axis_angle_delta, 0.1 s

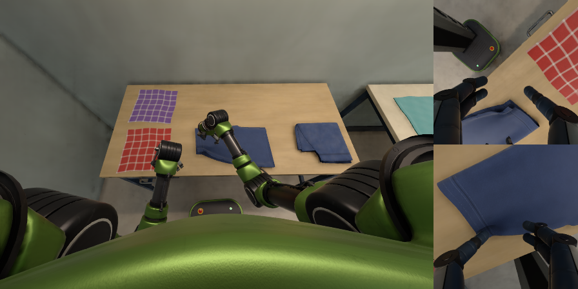R 503 4 937, -3 -11 -99, -34 -93 11, 56, tips 0 -37 146, 12 36 147, -12 36 147. L 363 191 992, -6 -1 -100, 79 61 -6, 61, tips 0 40 146, 12 -38 147, -12 -38 146. Base. Camera 93 -4 1741, 42 -3 -91, -8 -100 0

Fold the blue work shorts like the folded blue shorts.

right position: 2.3 3.9 -2.1; rotation: 0.14 -0.05 0.99 10.1; gripper: 5.6; thumb: 0.0 0.0 0.0; index: 0.0 0.0 0.0; middle: 0.0 0.0 0.0
left position: 0.4 2.5 0.0; rotation: 0.08 -0.34 0.94 4.3; gripper: 6.0; thumb: 0.0 0.0 -0.1; index: 0.0 0.0 -0.1; middle: 0.0 0.0 0.0
base: 0.0 0.0 0.0
